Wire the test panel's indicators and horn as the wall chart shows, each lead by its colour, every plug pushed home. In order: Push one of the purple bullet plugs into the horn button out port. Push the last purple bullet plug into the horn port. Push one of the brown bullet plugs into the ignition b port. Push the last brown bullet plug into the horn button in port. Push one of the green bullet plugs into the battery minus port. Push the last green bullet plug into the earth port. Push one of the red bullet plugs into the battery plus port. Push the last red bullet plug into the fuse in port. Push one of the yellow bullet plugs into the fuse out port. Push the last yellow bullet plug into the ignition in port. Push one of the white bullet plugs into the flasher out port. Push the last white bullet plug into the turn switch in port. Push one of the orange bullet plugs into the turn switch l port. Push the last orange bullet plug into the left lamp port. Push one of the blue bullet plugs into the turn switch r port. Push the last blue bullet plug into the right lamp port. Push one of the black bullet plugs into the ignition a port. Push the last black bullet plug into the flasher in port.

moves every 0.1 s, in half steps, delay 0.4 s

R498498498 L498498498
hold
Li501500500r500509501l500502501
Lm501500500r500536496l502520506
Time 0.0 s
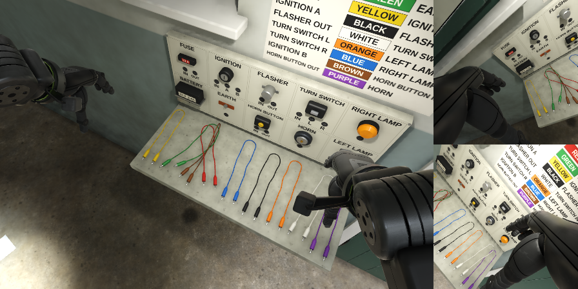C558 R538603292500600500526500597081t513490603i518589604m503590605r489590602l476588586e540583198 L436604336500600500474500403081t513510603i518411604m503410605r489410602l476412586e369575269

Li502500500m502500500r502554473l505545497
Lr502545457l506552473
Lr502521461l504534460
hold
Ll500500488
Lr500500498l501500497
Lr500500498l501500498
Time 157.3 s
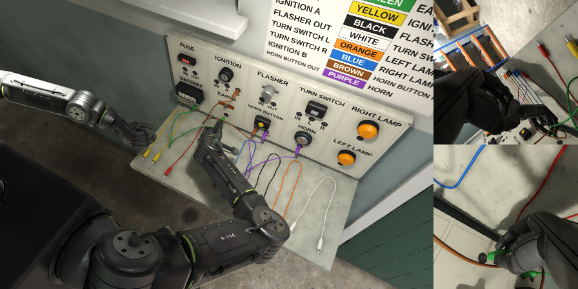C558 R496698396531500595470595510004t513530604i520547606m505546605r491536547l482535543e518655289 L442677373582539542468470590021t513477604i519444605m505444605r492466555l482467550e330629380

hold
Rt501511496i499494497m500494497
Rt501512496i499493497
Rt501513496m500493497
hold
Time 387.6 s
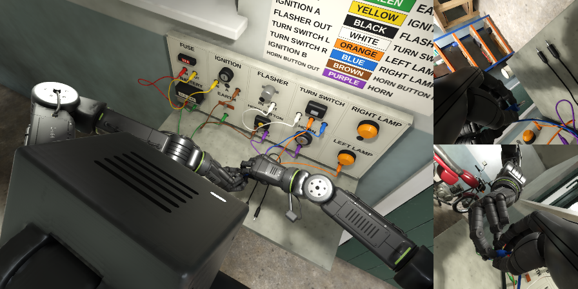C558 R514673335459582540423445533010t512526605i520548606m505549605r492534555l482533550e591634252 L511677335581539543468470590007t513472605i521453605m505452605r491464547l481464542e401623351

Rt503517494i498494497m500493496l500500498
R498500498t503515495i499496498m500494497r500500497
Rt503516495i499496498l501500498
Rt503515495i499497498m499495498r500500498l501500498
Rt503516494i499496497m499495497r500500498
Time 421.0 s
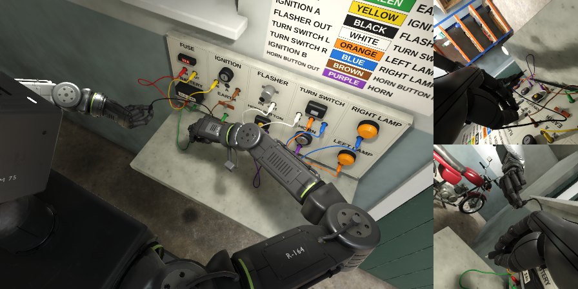C558 R478672363461587531419452534004t511530605i520546606m505547606r491536547l482535543e551630281 L444656376580524555450476583007t513471605i519452606m506452605r491465547l482465543e330618353

hold
hold
hold
hold
R505490508503498494500
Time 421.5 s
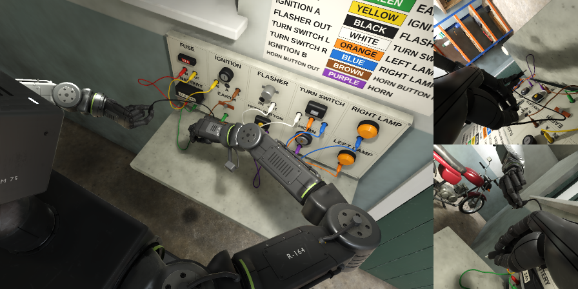C558 R478672363461587531420451534004t511530605i520546606m505547606r491536547l482535543e551630281 L445656376580524555450476583007t513472605i520452605m505452605r492464547l482465543e330618353

R510482519509494483500
R512478525517488466500
R510478525524484452500
R508480523529482441500
R508482519530480437500e488408543
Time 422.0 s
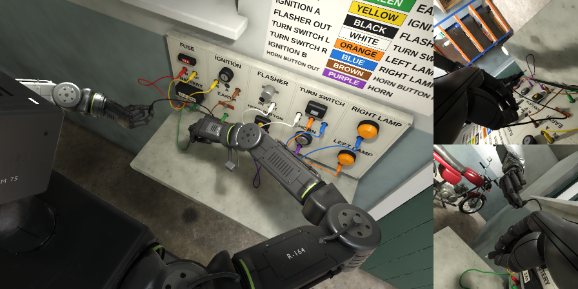C558 R478672363461587531419451534004t511530605i520546606m505547606r491536547l482535543e551630281 L445656376580524555450476583007t513471605i520452605m505452605r492464547l482465543e330618353

R508484517532480435500t502514495i498493497m500493497
R507486515532480435500t502515495i498492497
R505486516532478435500t502516494m500492496
R508488517530478435500
R508490517530480435500m499492496
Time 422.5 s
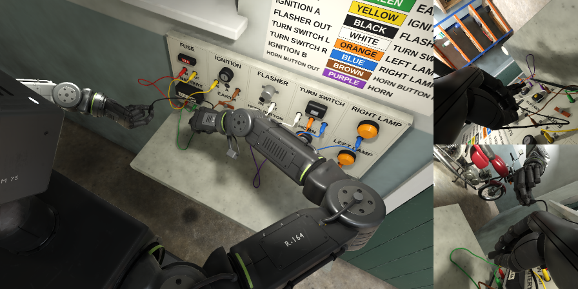C558 R481668369483590541406473520004t511530605i520546606m505547606r491536547l482535543e549617288 L445656376580524555450476583007t513471605i520452605m505452605r492464547l482465543e330618353

R510492519532480435500
R510492519532480437500
R512492521532480437500
R512494519532478437500
R512494521532478435500
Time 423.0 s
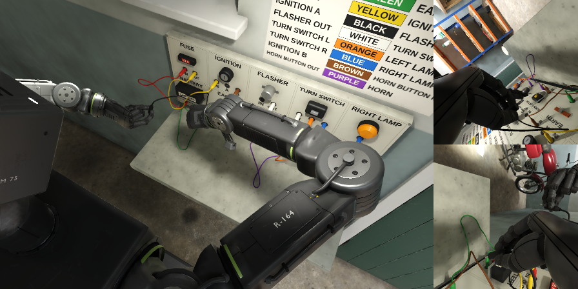C558 R484665374518576563402522502003t511530605i520545606m506547606r491536547l482535543e544599296 L445656376580524555450476583007t513471605i520452605m505452605r492464547l482465543e330618353

R514496521532480435500
R514498523532480435500t503515495
R516500525532480435500
R521500528532480437500
R526500538529482443500
